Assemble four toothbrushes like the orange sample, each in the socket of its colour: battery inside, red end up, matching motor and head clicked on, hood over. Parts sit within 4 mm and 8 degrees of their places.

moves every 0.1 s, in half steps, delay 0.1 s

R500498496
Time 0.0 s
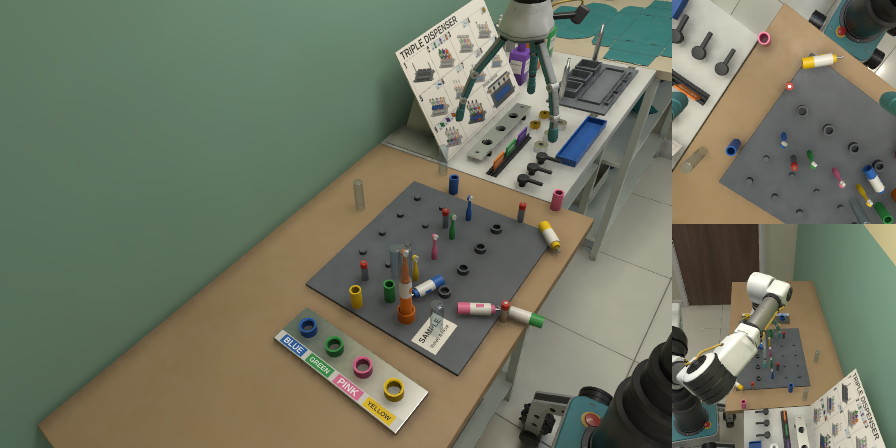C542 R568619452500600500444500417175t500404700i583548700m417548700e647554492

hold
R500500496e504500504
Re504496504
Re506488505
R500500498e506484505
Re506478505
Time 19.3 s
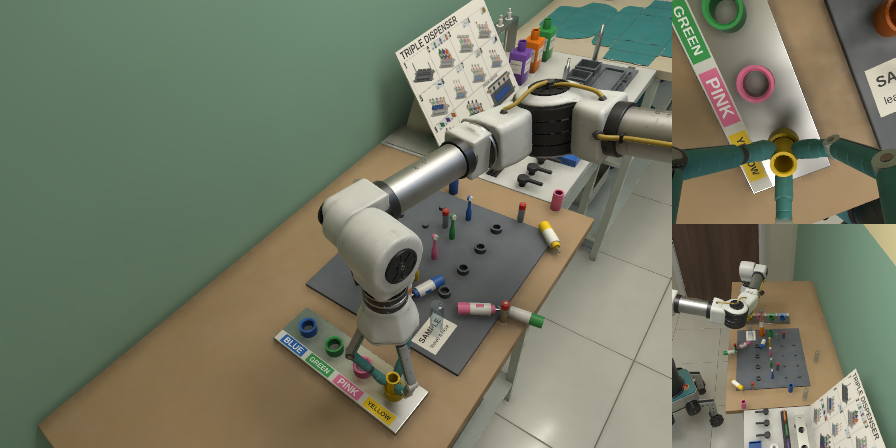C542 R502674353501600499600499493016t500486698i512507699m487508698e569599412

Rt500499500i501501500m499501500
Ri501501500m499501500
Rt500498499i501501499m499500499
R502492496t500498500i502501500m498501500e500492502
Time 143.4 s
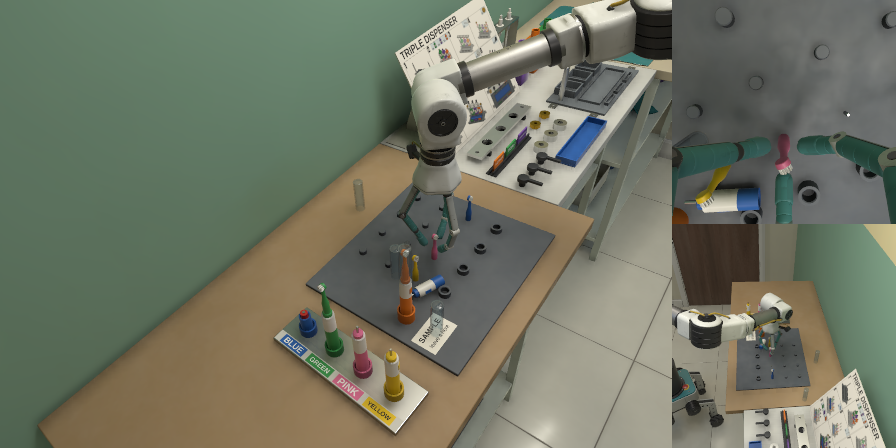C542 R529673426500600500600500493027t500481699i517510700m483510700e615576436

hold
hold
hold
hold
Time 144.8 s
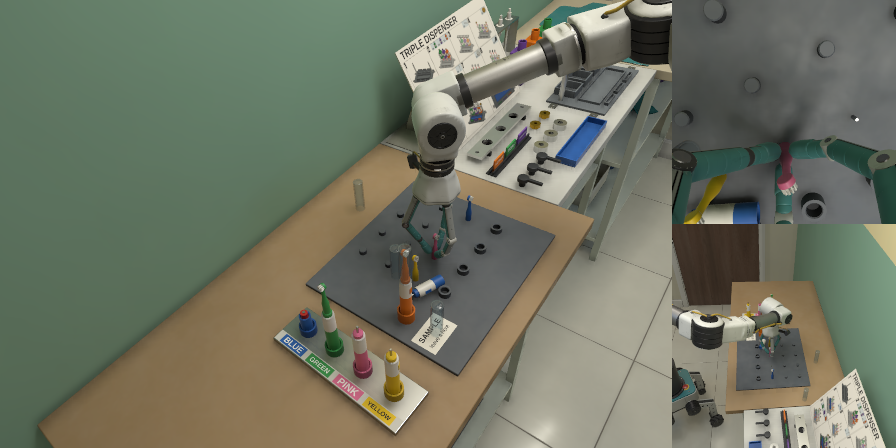C542 R529678426500600500600500491008t500491699i510506699m491505699e614577436

R502472498t500517493i477487489m523487489
R502458498500504500500t500518493i475486488m525487488
R500448498500510500500
R495422493500524500500i474485487m526486487
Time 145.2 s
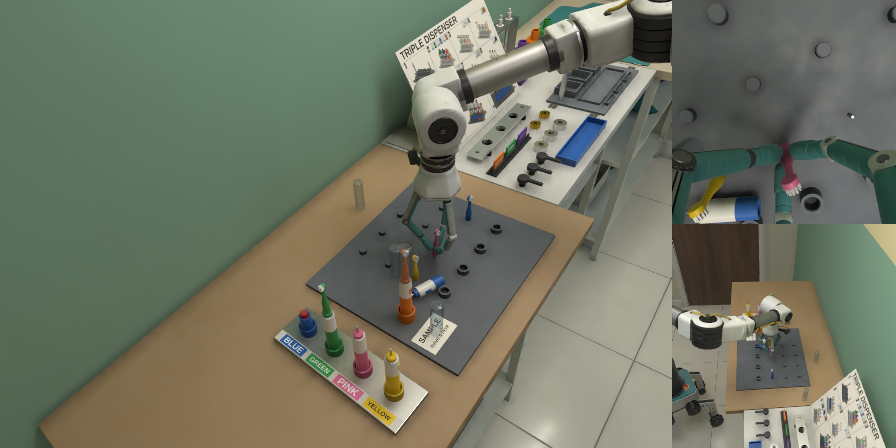C542 R529675426500600500600500490006t500492698i510506699m491504699e615576436

R489398489500540500500
R472378477500554498500e483460492
R455374465500562498500i475485488m526487488
R425394446500566498500
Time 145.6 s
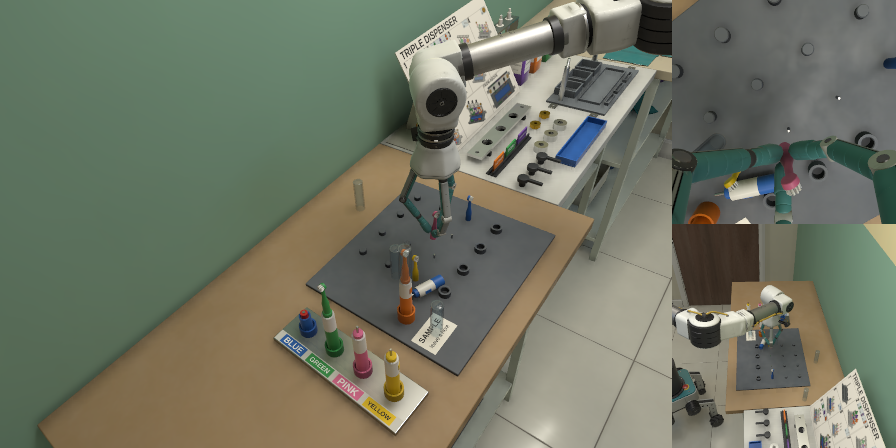C542 R528660425499600500596500472006t500493698i510506699m491504699e615573436

R405418428500568500500
R395442407500570500500
R396454395500570500500
R405458384500570500500t500517493i475486488m525488488
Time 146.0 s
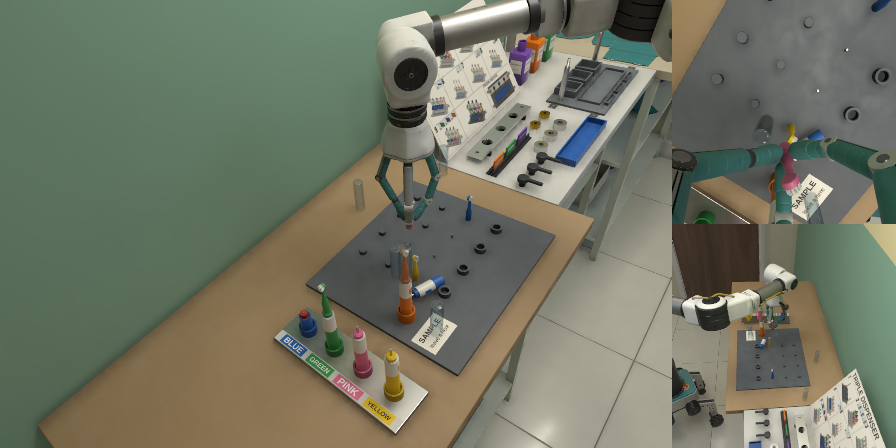C542 R514645415500600500578500438006t500493698i510506699m492505699e601565431

R414458377502568500500e399466444
R427458368500568500500e408464440
R437458363500568502500t500518493i474485487m526488488
R452462358500570502500
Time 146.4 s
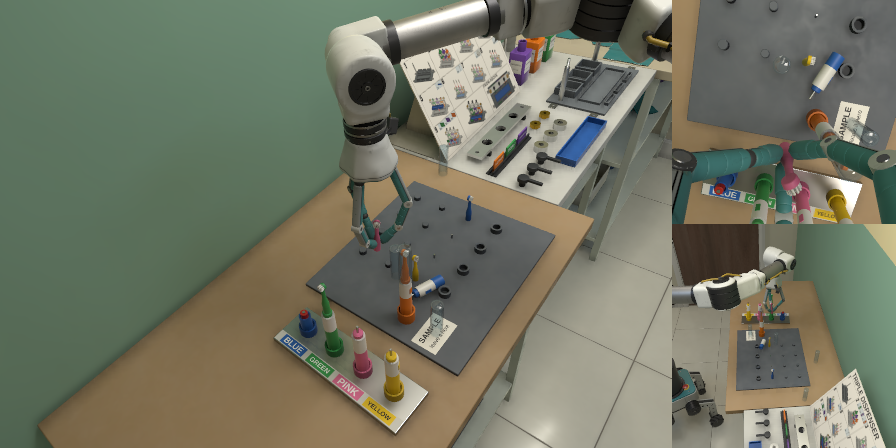C542 R499639395500600500549500413006t500493698i510506699m492505699e584559421

R464468358500568502500i473485487
R475490371500562500500i474485487
R485518394500554500500
R491542429498544500500i474486488
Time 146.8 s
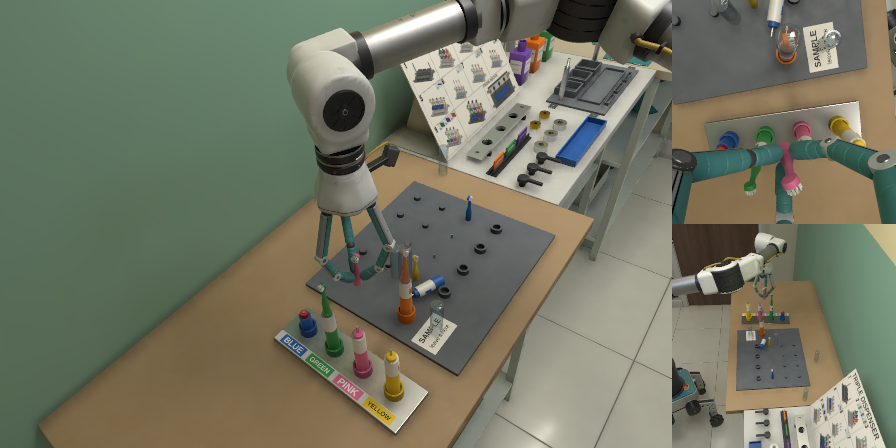C542 R491634373500600500512500401006t500493698i510506699m492505699e572553411

R498548462498534500500
R502534484
R503518494500510500500
hold
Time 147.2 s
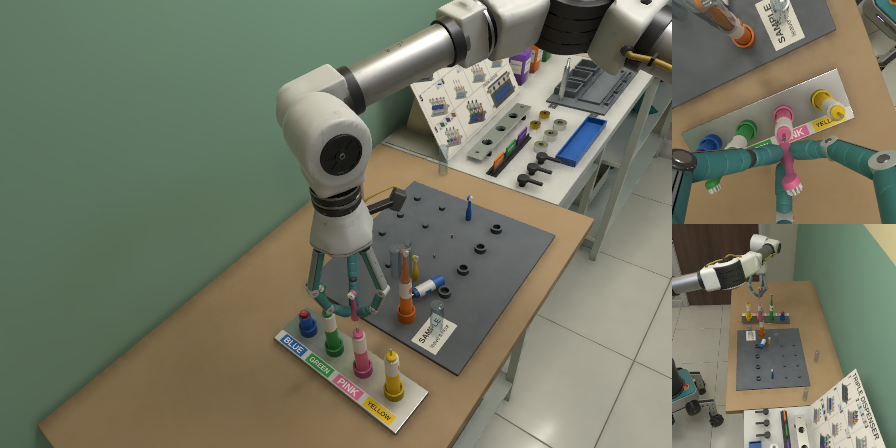C542 R490641364500600500491500400006t500493698i510506699m492505699e567555407

hold
hold
Rt500516493i475486487m526489488
hold
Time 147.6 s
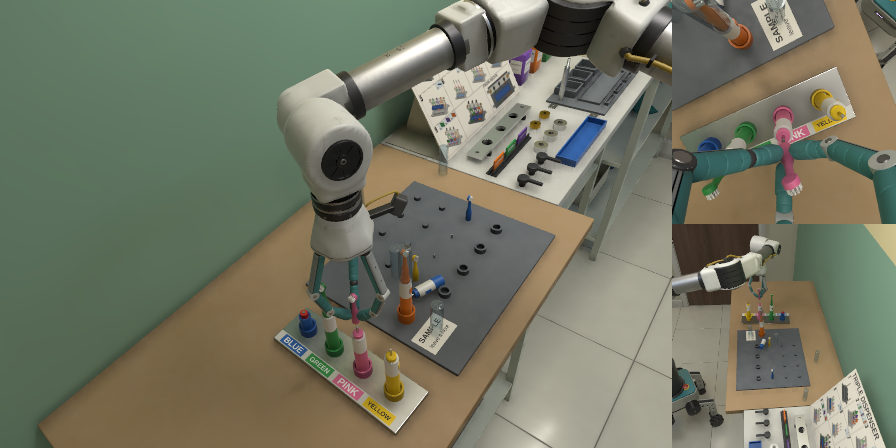C542 R490642364500600500489500401006t500493698i510506699m492505699e567556407

R502496498
Rt500518493i471485486m527487487
R502498500i470485485m528486486
R502498498
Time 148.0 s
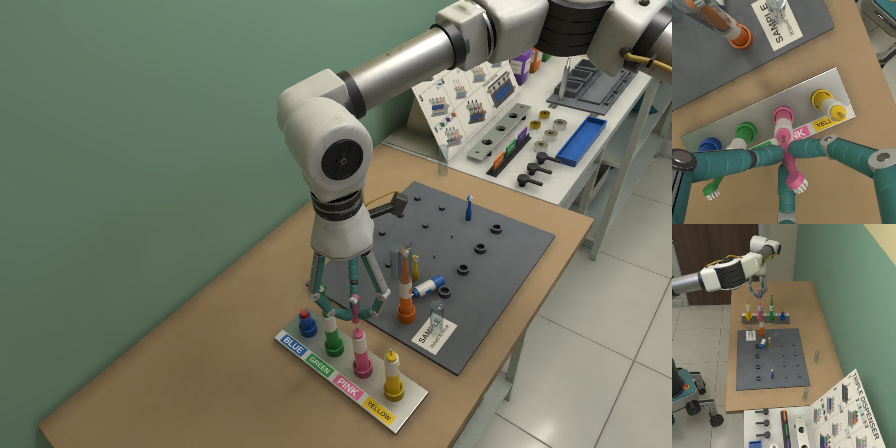C542 R490642364500600500489500401006t500494697i511504699m493508699e567556407

Ri468488485m526482486
Ri468491486m524481487
Ri467493486m522480488
R502500498
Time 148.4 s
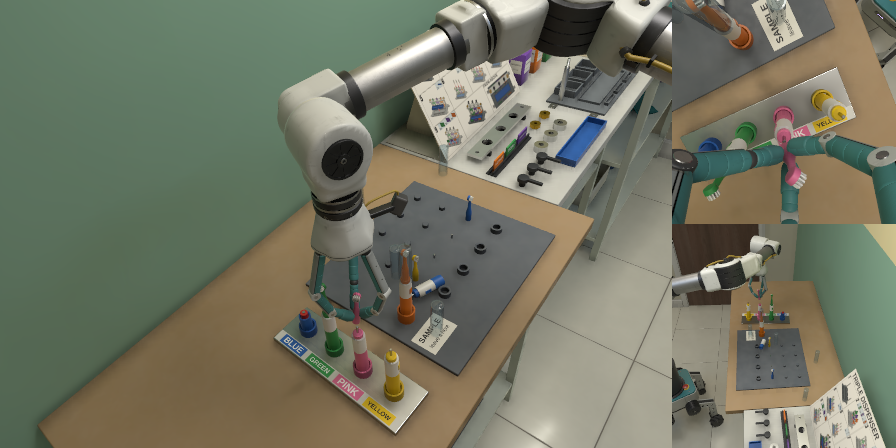C542 R490642364500600500489500401006t500494697i512503699m495509698e567556407

R500512498t501516494i468494486m521480488
R500528500502500502500
R498540502
R500542502e496516502
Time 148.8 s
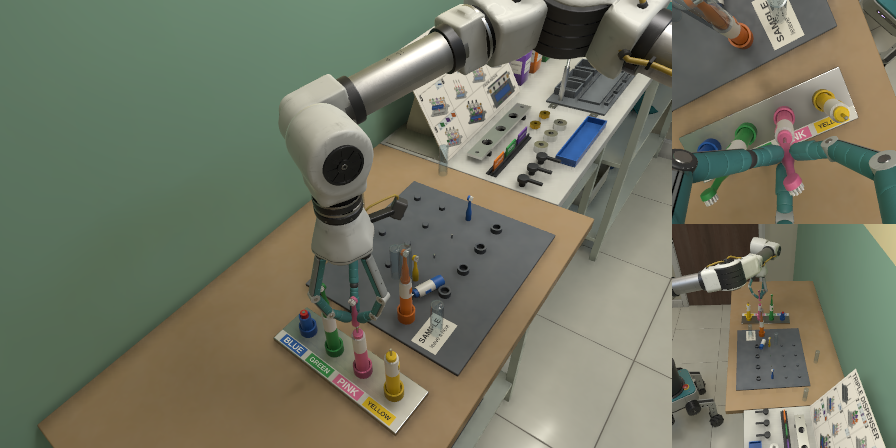C542 R490645364500600500489500401006t500494698i507509698m490503699e567557407

R502538502t501514494i479482488m530494487
R502530500t500505499i503483500m516504496
R502524498t500491505i516493508m500513505
R502520498t500488505i518495508m494516507
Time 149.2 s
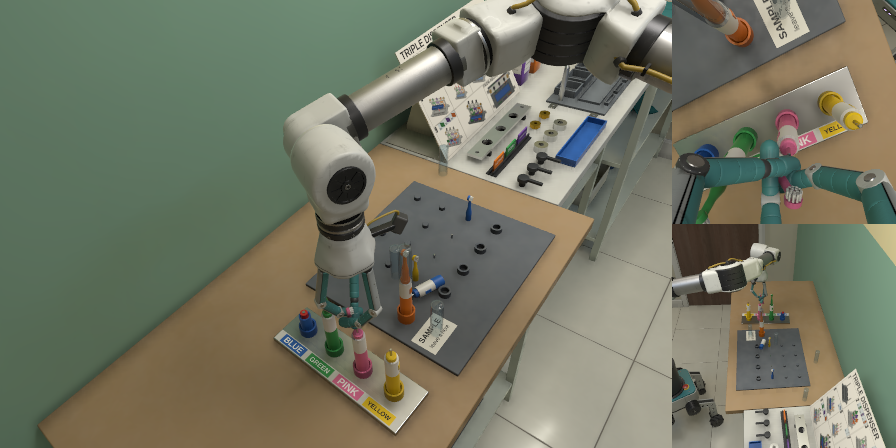C542 R490651365500600500489500401016t500508693i483505689m505484690e566559408

Rt500489504i518495506m495517506
R502504496t500490504i517495505m496517505
R502492496t500488505i518496506m493519506
R502484496t500490504
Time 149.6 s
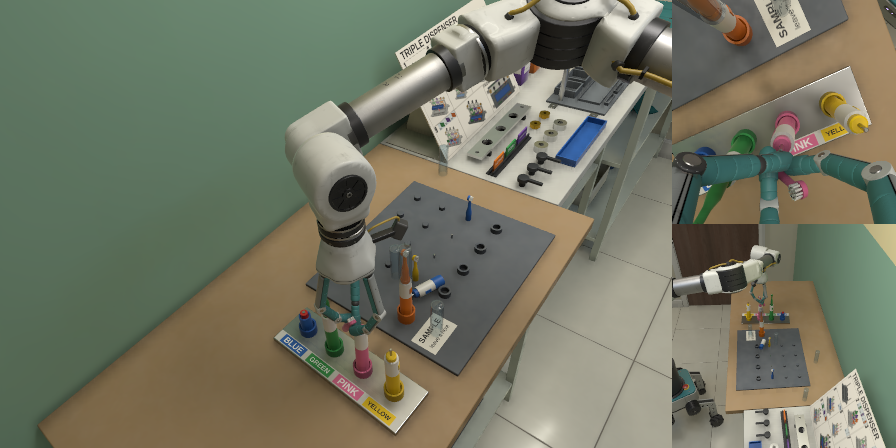C542 R490653365499600500489500401004t500503695i496508696m498486694e566560408

R500478496t500488504i509500503m492515506
R500480498
R500486498
Ri506495501
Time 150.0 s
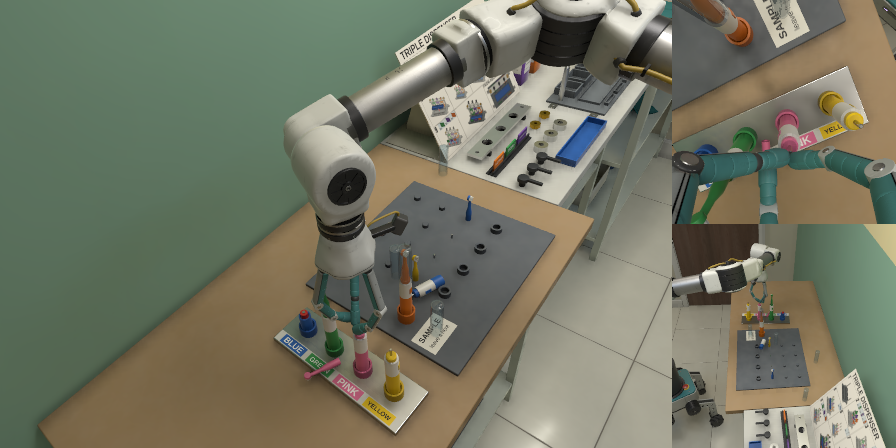C542 R490651365499600500489500401004t500495698i504508699m490495699e566559408

Rm502506500
hold
Rm501503500
hold
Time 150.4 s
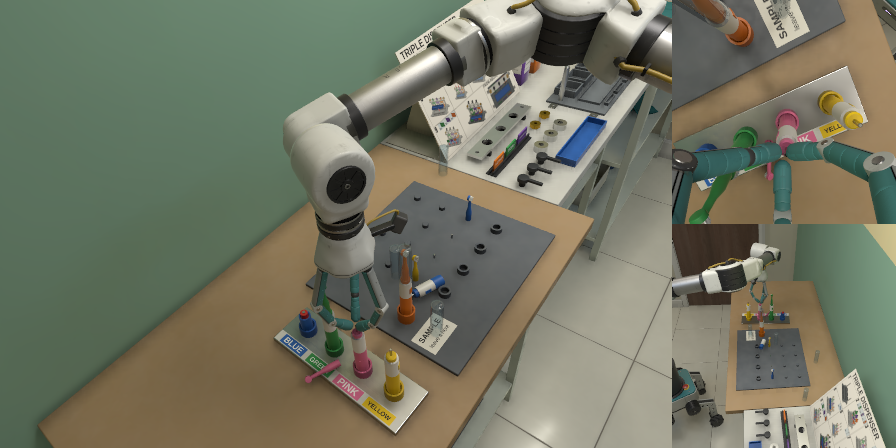C542 R490650365499600500489500401006t500491699i508505700m491504700e566559408

hold
R502492498
R502478498e501506508
R502458496e503498510
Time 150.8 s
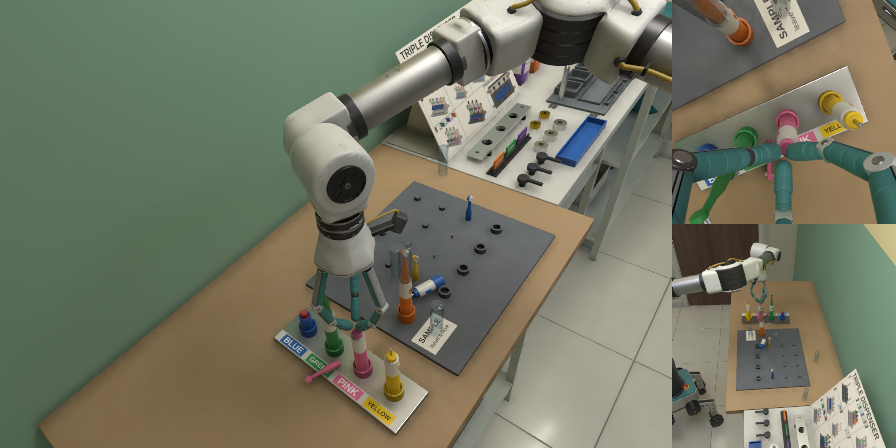C542 R490650365499600500489500401006t500491699i508505700m492504700e566559408

R502440496e503490510
R502430498e503480508
R502430498e503474506
R500434498e502472504
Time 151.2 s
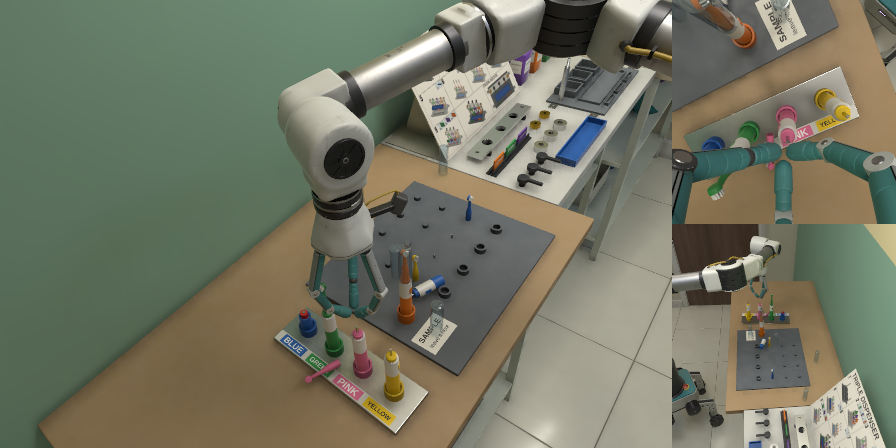C542 R490640365499600500489500401006t500491699i508505700m492504700e567557409

R500438496e502474504
R500442496e500478504
R502452496e500482504
R502468498e500496504
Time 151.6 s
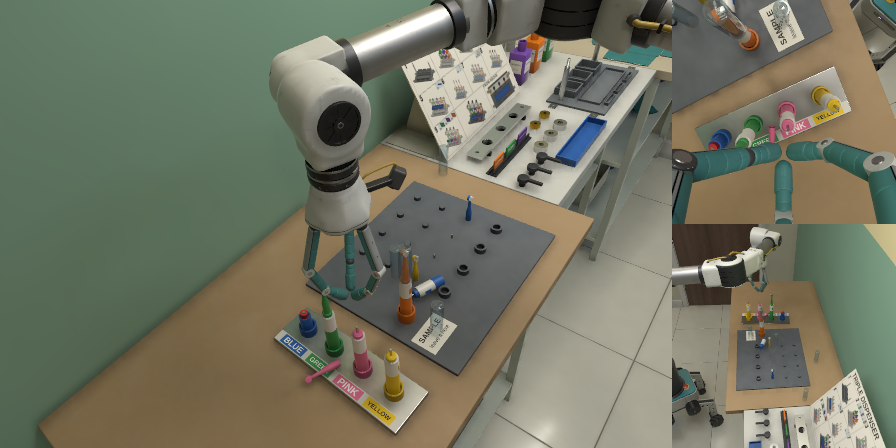C542 R490630365499600500489500401006t500491699i508505700m492504700e567552409

Re502504504
hold
hold
hold
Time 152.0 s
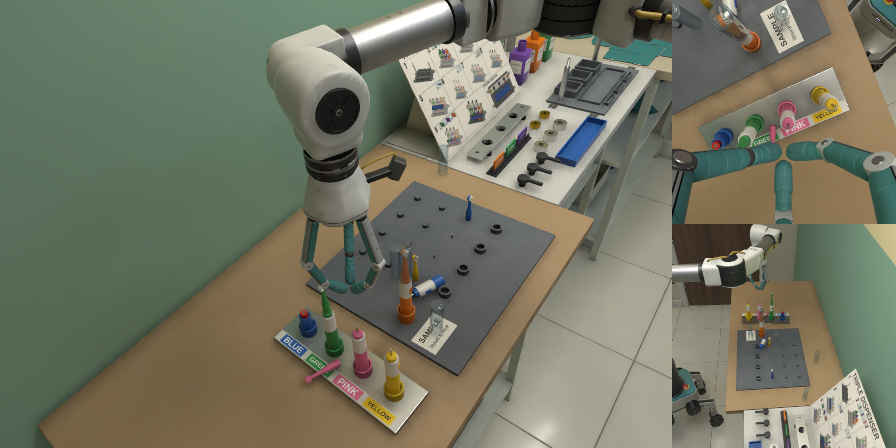C542 R490628365500600500489500401006t500491699i508505700m492504700e567551410

R502496496
B504502503
B512508508
B524516516
B535523523
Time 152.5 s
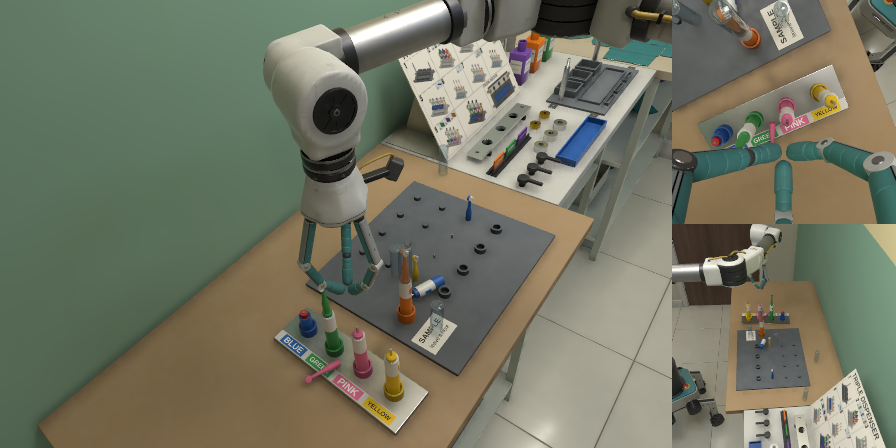C542 R488628363499600500490500400006t500491699i508505700m492504700e563551409

B544529529
B550534534
B553536537
B554536537
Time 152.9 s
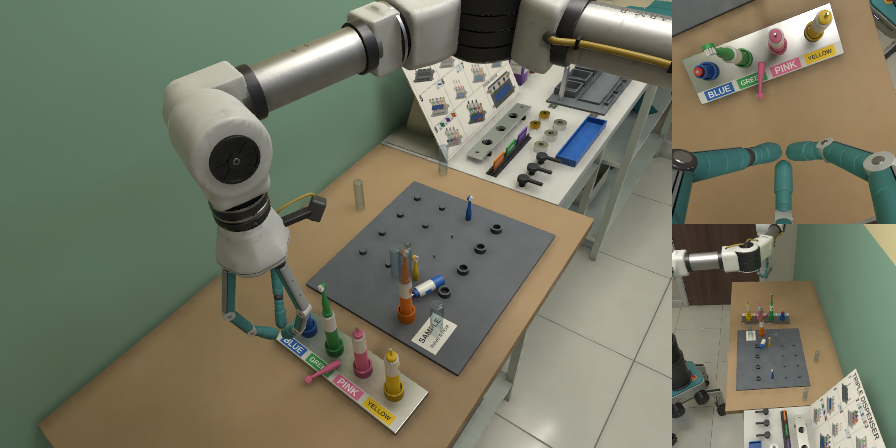C542 R462628344499600500498500400006t500491699i508505700m492504700e534551395

B553534536
B549531533
B541527529
B532521523
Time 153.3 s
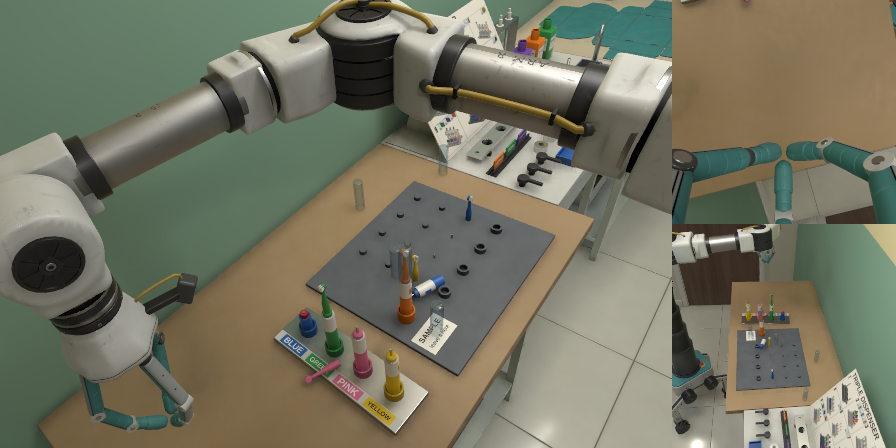C542 R433628316500600501509501400006t500491699i508505700m492504700e500551376

B522514515
B511507507
hold
hold
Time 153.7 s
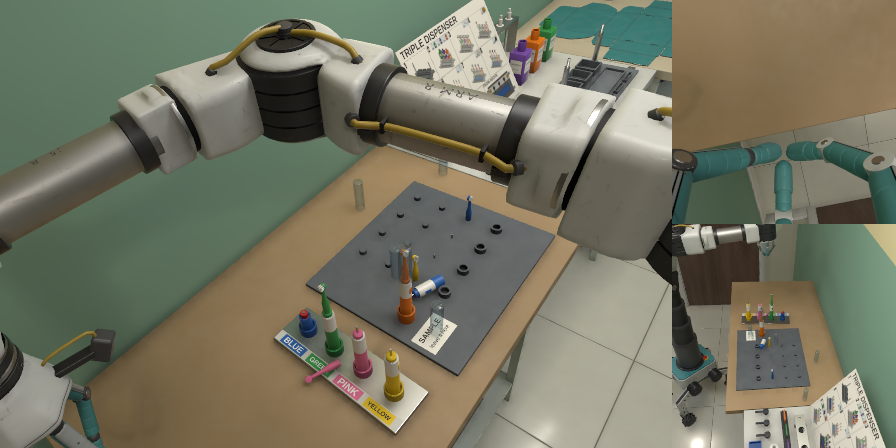C542 R420628303500600501513501401006t500491699i508505700m492504700e485551367

hold
hold
hold
hold
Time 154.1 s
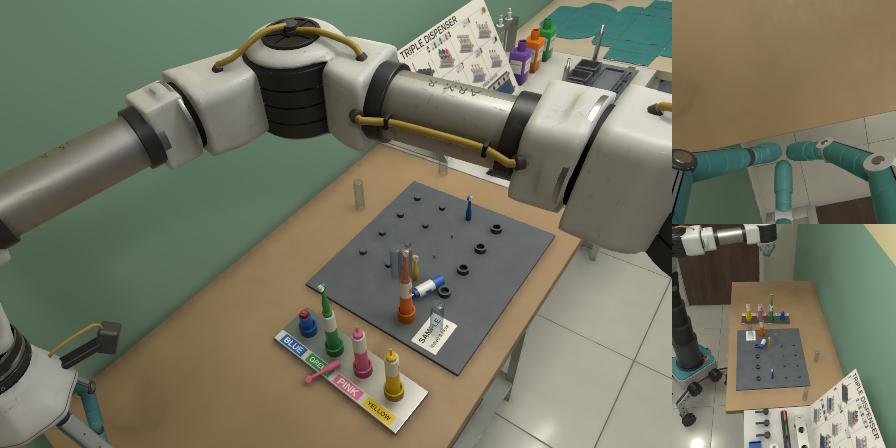C542 R421628305499600500513500401006t500491699i508505700m492504700e485551367

hold
hold
hold
R518512516503494490500t500499500i502501500m499501500
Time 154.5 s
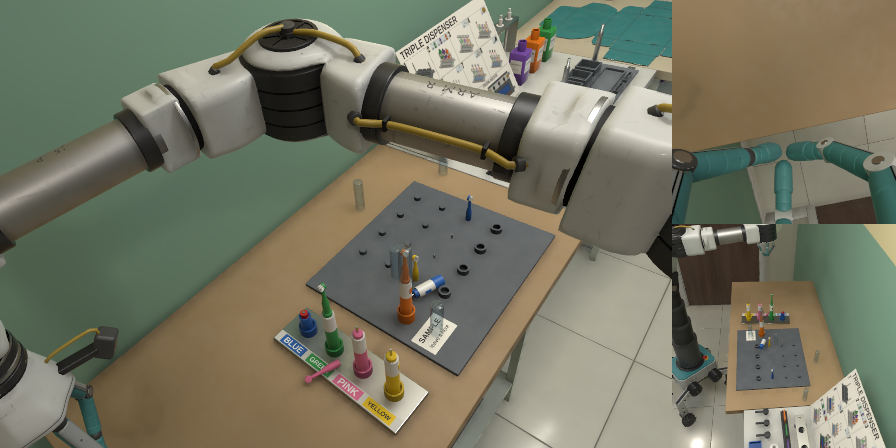C542 R421628304499600500513500401006t500491699i508505700m492504700e485551366

R535526536508486481500t500493500i506503500m494504500
R558550564512476465500t500490500i509505500m492505500
R572564586513468455500
R584576599511462447500
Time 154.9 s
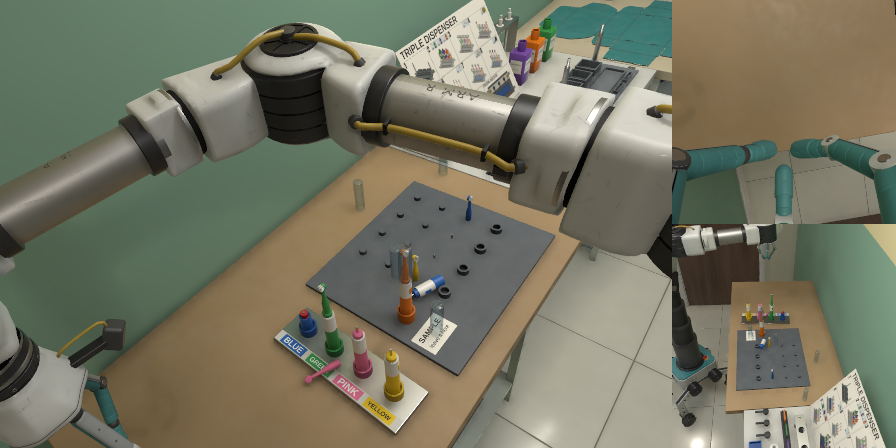C542 R426632309508600504520502402018t500484699i513508700m487508700e485553367

R590578602510462443500
R592580602508462442500
R592580602506464440500
R594584604502464438500e497550492
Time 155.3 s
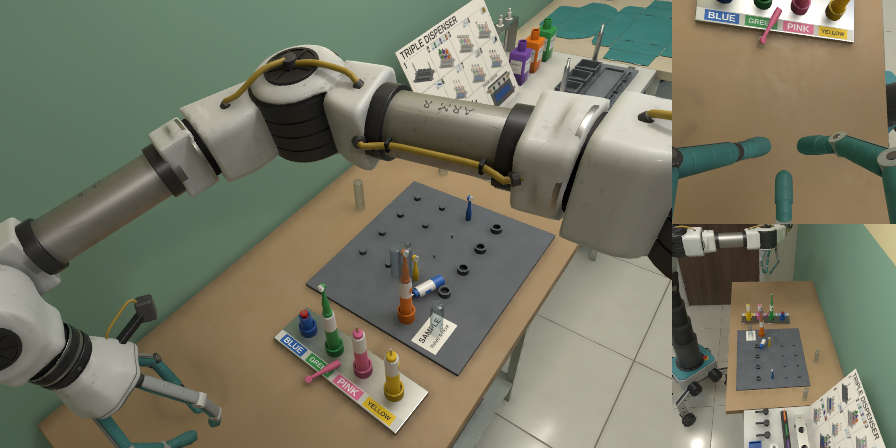C542 R441644327536592514540498409026t500481699i517510700m484509700e486560368

R594584604500466438500e493546485
R594584604498468438500e490554479
R592582602496472439500
R587578595494476441500
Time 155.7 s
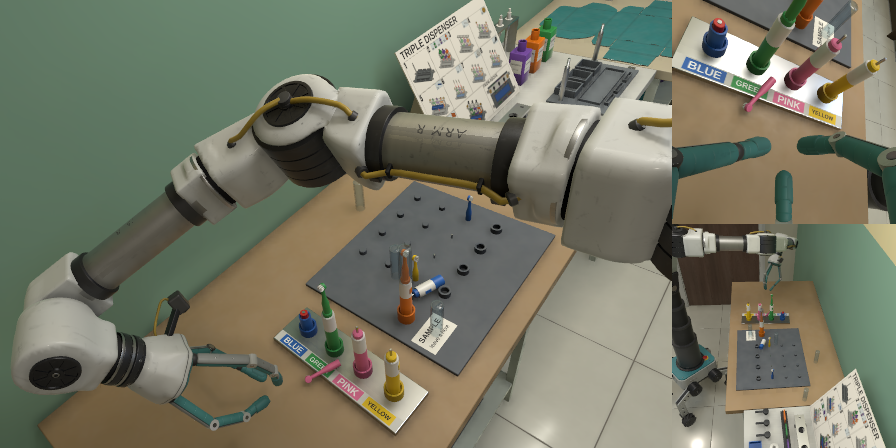C542 R458658345562574525554482418026t500481699i517510700m484509700e485568367

R578570586493480447500
R563556569494484457500
R549540551495488467500
R531524529
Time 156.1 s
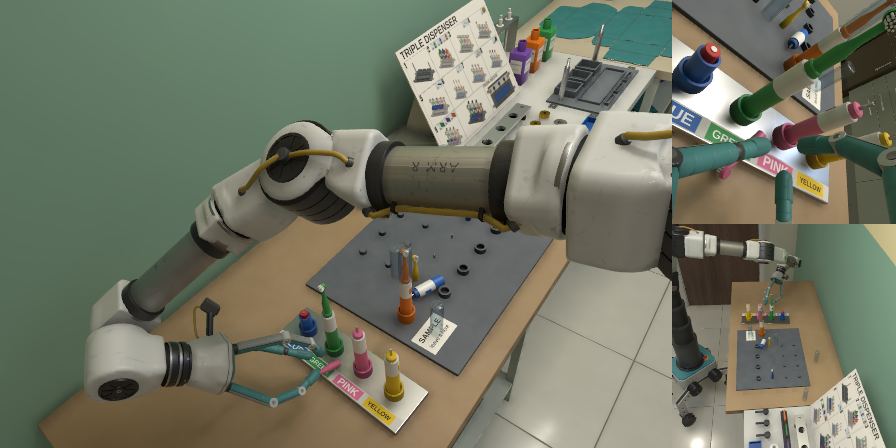C542 R472669361579553531555461426026t500481699i517510700m484509700e485580364

R517510512499496492500
hold
hold
hold
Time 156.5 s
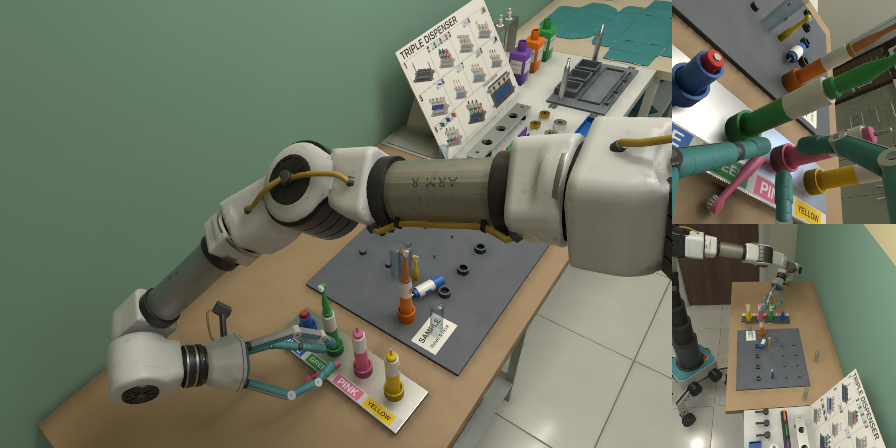C542 R476672365582546533554456428026t500481699i517510700m484509700e485584362

R504502498497500508500
R506508501494500518500
R506518501492500521500
R506528499492500521500
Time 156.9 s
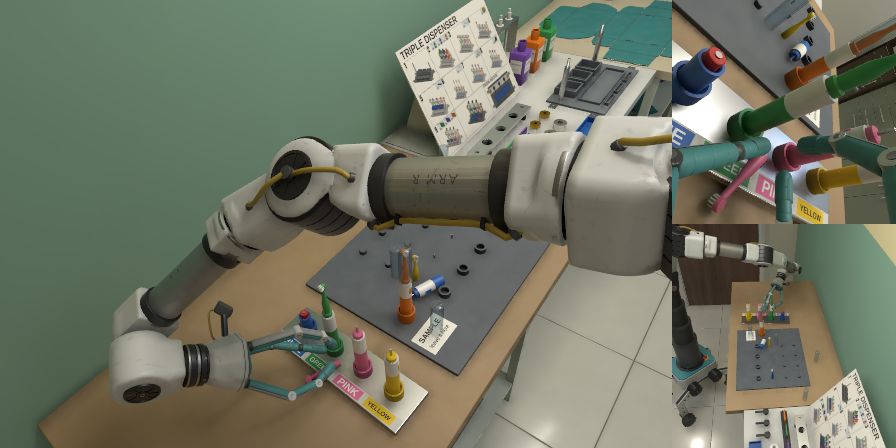C542 R476673365581549533555457429026t500481699i517510700m484509700e486583364

R504536498
R504536498497500508500
R502526498
hold
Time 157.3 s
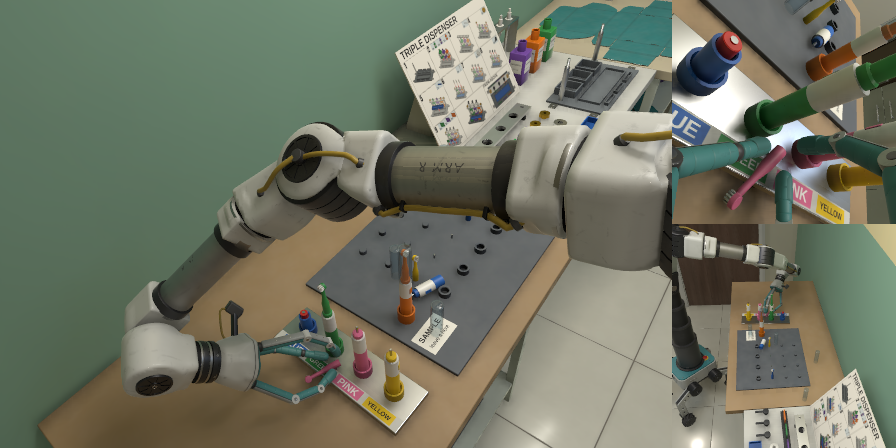C542 R476679365576558531559459430026t500481699i517510700m484509700e489583368

hold
hold
Rt500506501m507496500
Rt500513497m513492496
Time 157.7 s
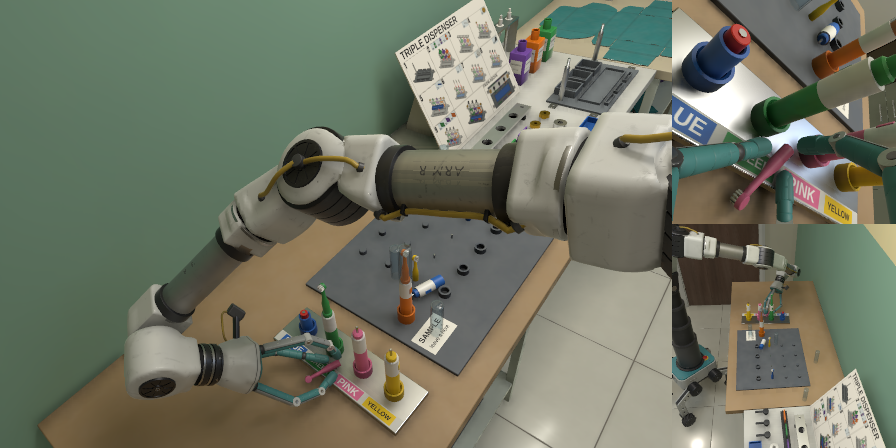C542 R476680365575558531559460430025t500482699i517510700m484510700e489584368

hold
Rm507495496
Rm504493497
Rt500505499m503492498
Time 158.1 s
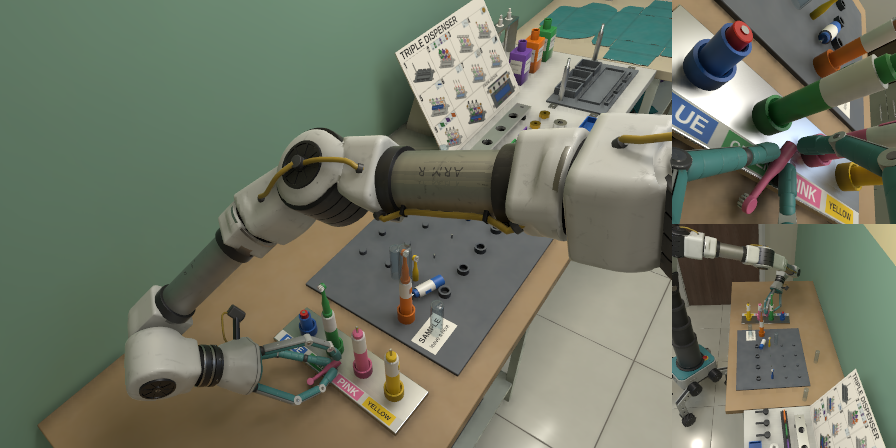C542 R476681365575558531559460430015t500490698i517510700m492508698e489584367

Rm503492498
hold
Rm504493497
hold
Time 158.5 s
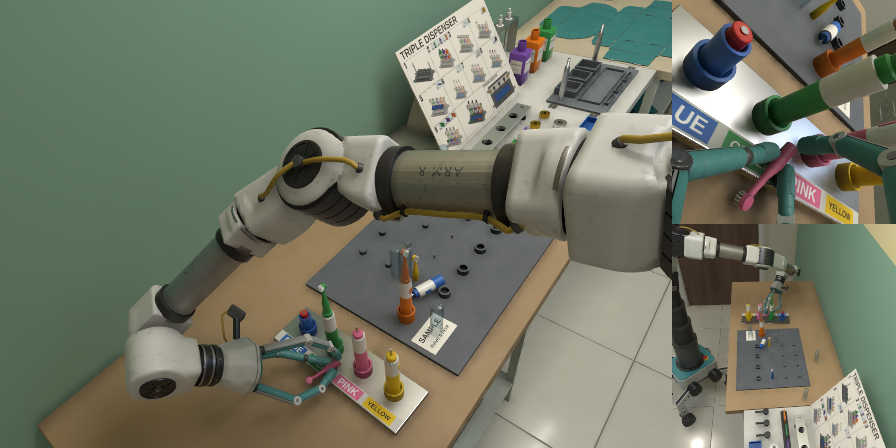C542 R476681365575558531559460431016t500489698i517510700m490508698e489584368

hold
R504476498496498500500
R504448498490496501500
R504410500476492504500
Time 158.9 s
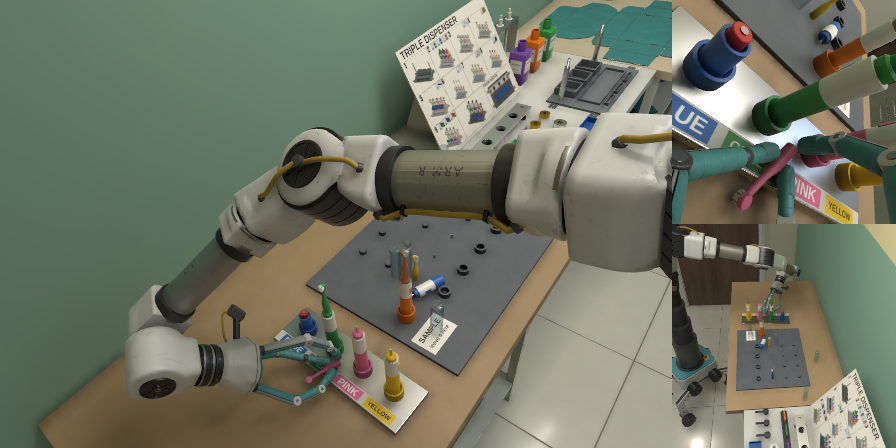C542 R476680365575558531560459431016t500489698i517510700m490508698e489583368

R504380500461488504500
R504356502449484507500
R504342502443482508500
R506336503441480510500e573406578
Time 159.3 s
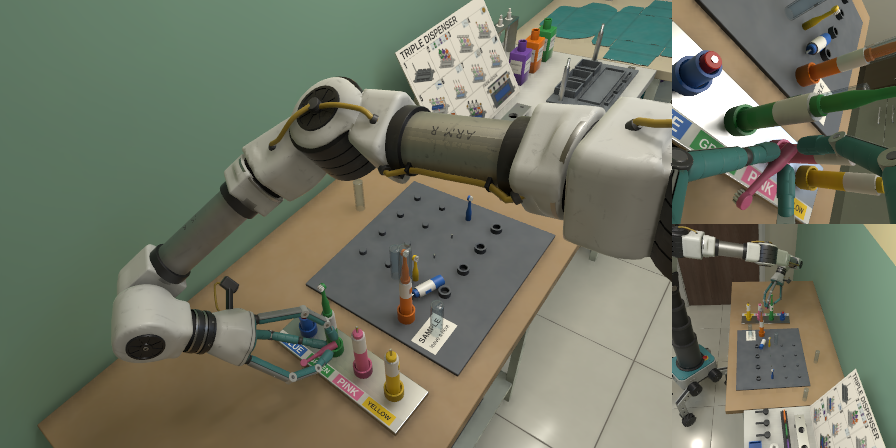C542 R476664365572565524565449443016t500489698i517510700m490508698e495572379

R507334507441478510500
R512342519442476512500e582422563
R518360542442474512500
R530414579444474514500
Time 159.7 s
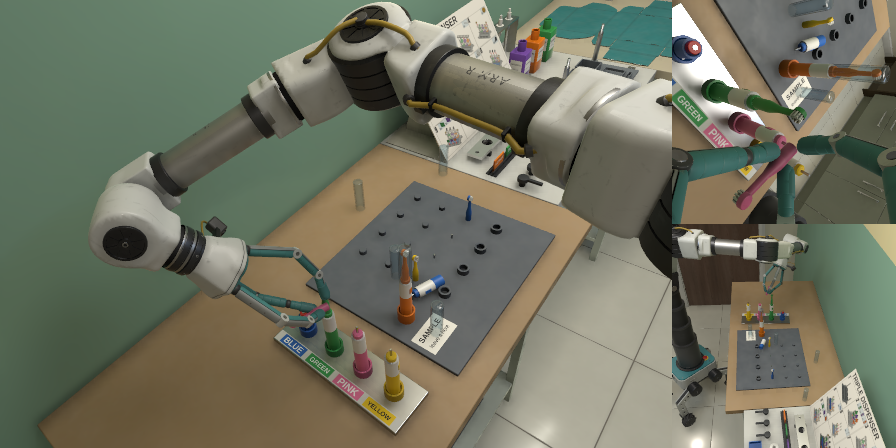C542 R476638366565575509574439471016t500489698i517510700m490508698e508557392

R543472615444474516500
R557520636446474519500
R566542641446472521500
R579550635447472523500
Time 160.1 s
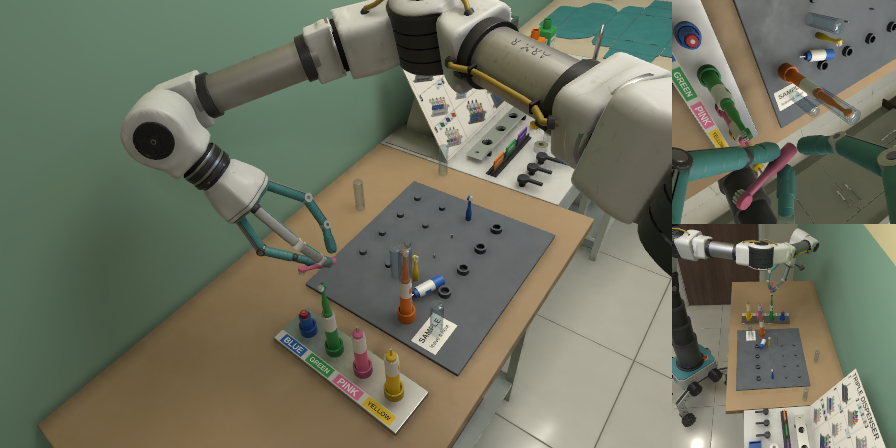C542 R481629381558581492581442502016t500489698i517510700m490508698e526555403

R588552627447470525500
R596554622449470527500
R603554617451470529500
R612552610453470531500
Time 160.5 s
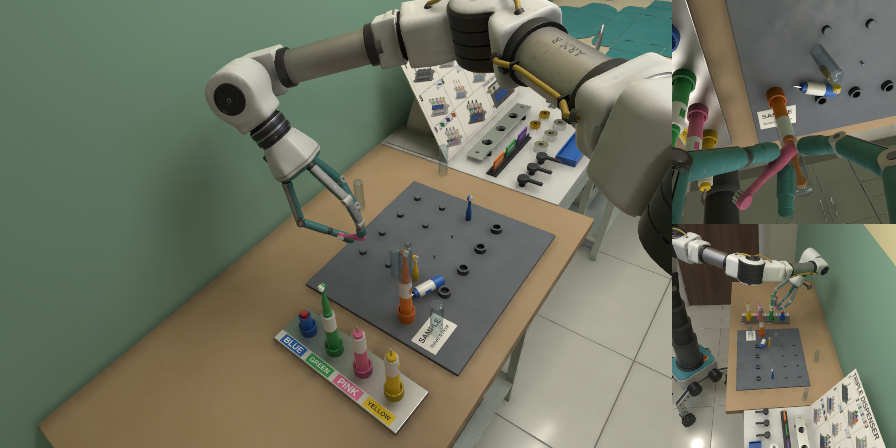C542 R494638402550583475585459532016t500489698i517510700m490508698e546560409

R618552602452472533500
R627554591454472536500
R628558581454472538500
R614574564458472538500
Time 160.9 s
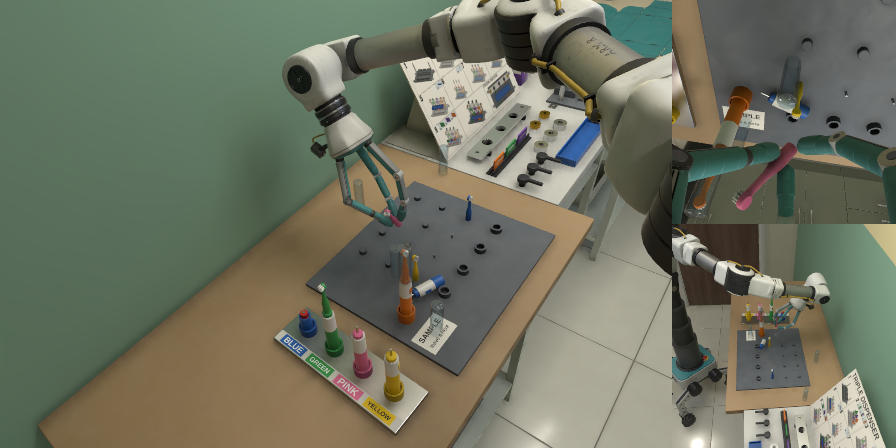C542 R512648419540582459583486553016t500489698i517510700m490508698e561563411

R592590549460474538500
R557600532466478535500
R530596519473482529500
R513582507481484524500
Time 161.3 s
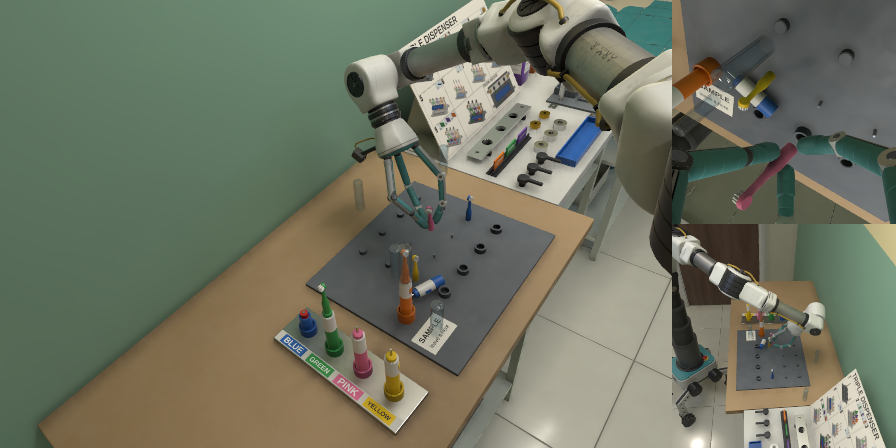C542 R527662428530577444575517564016t500489698i517510700m490508698e564565411

R506564501486488519500
R504538496493492513500
hold
hold
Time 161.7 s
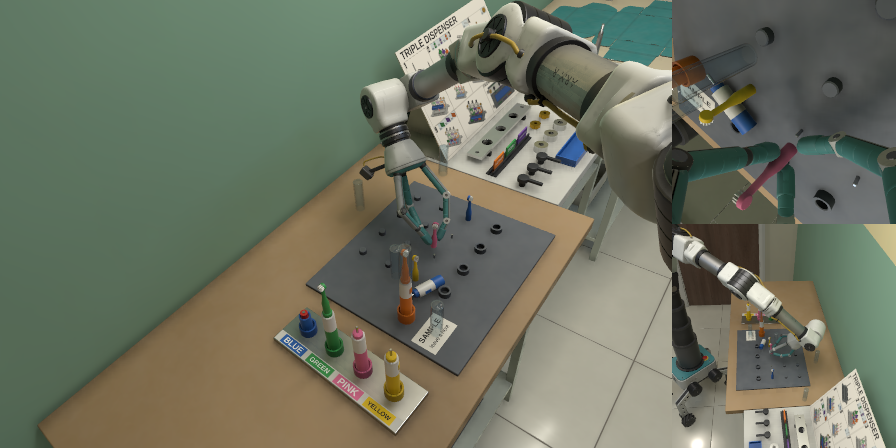C542 R528674429526574438567532567016t500489698i517510700m490508698e554570410

hold
hold
hold
hold
R505494492
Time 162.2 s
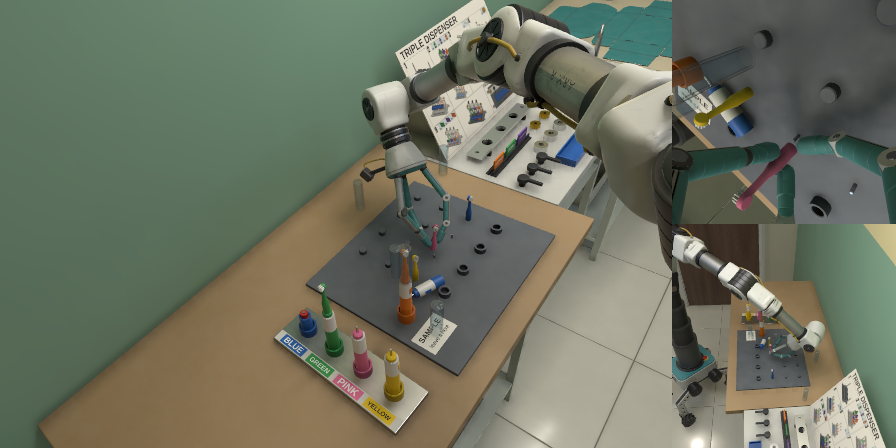C542 R528675429525575439566533568016t500489698i517510700m490508698e554570410

R505492490
R505492488
hold
hold
R503494494
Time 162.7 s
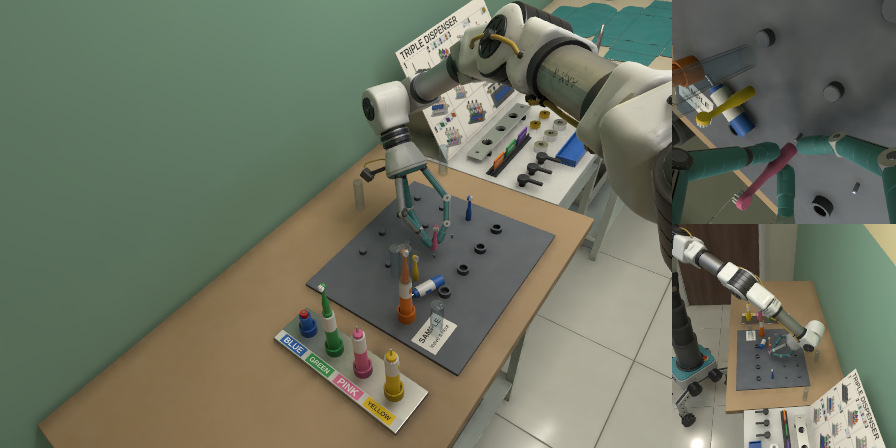C542 R528674429525575439566533568016t500489698i517510700m490508698e555570410

hold
hold
R502502496493500493500
R501510494487500489500
R499522494487500491500
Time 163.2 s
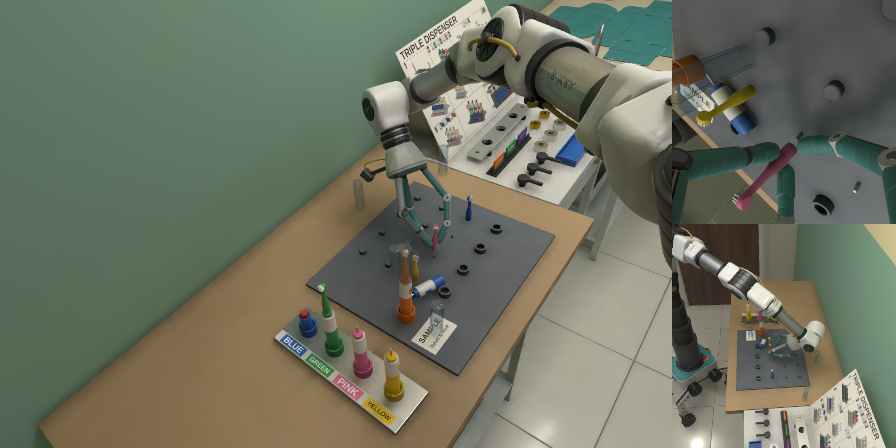C542 R529675429526573437567533567016t500489698i517510700m490508698e554570410

R499526492
R505518490
hold
hold
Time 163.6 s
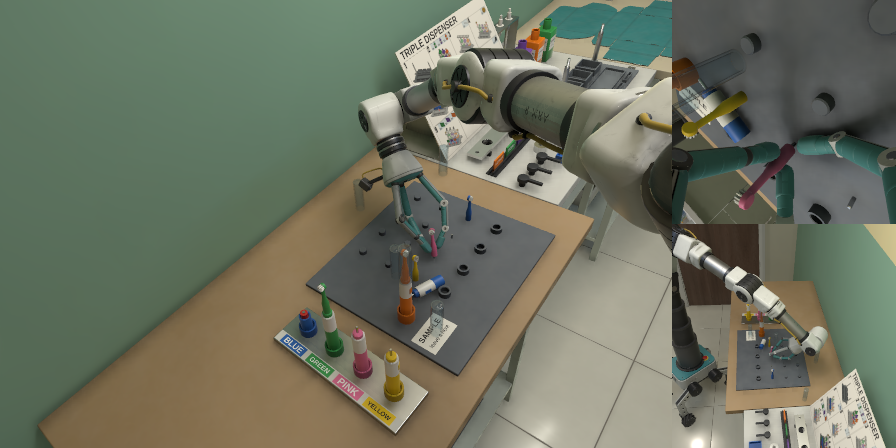C542 R528679429529569434568534565016t500489698i516509700m490507698e546581407

hold
R503496492500502498500t500504499m504495498e497534488
R503494490500504496500t500501499i501500500m501498499e497536490
R505494490t500499500m499500500
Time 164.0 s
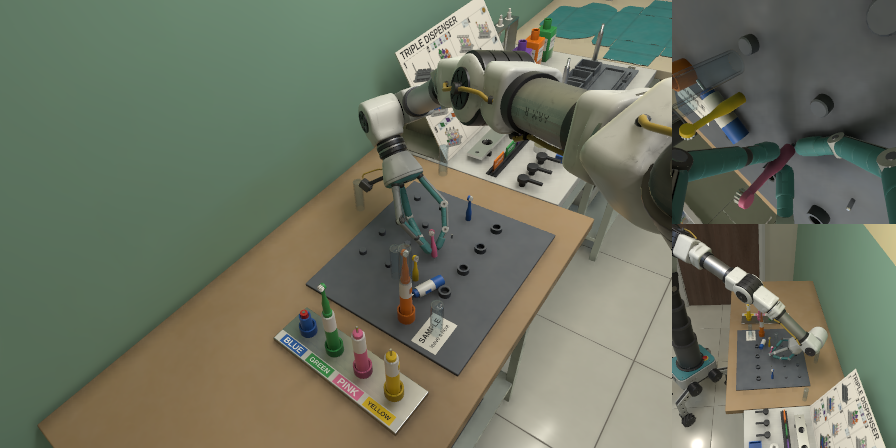C542 R528679429529569434568534565015t500489699i515509699m489507698e546581407

Rt500499500i502501500m499501500
R505494490t500498500i503502500m499501500
R505494490502500500500t500498500i504502501m498501500
R507492491507496507500t500497500i505503501m497501500
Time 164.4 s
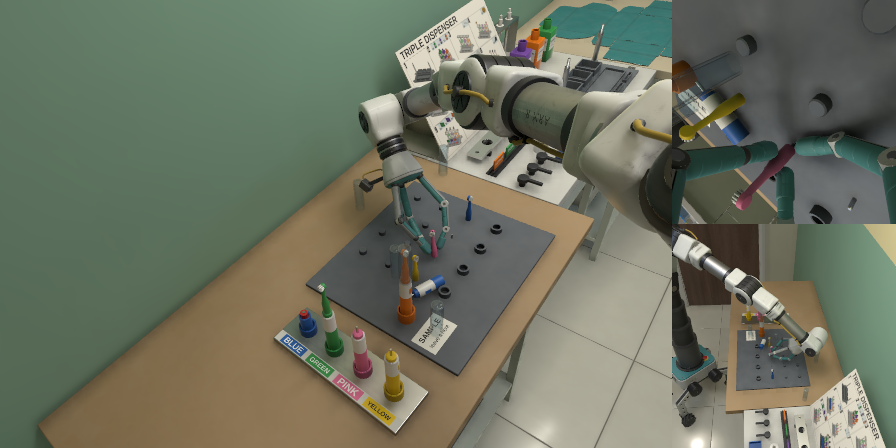C542 R528679429529569433569533564018t500487699i516509699m488508698e546583406

R509490487515492514500i506504501m498501500
R512488483526486523500i507505501
R510486481535484530500t500499500i507505501
R510486479545480535500i506504501
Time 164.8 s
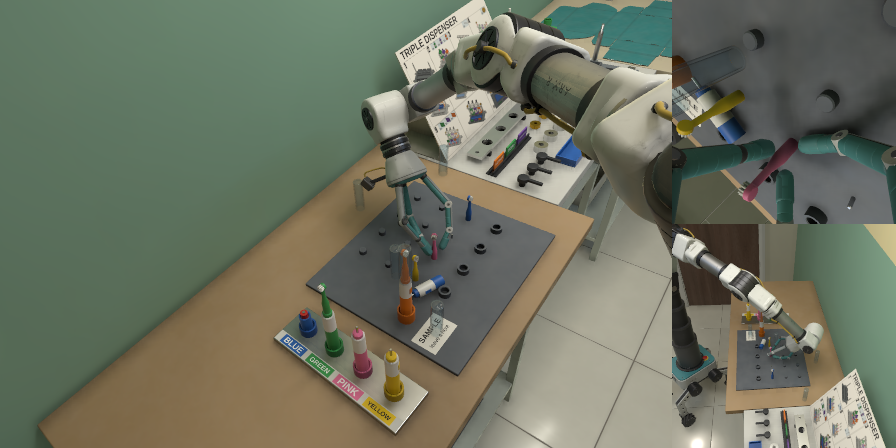C542 R529679428526577441563532571024t500484699i519511699m486509698e553573410

R508484477551476537500
R507486475553474537500i500499500e630422487
R507486475553474535500t500497501i496498500m499500501
R506488477549476529500t500496501i495497500m498501501
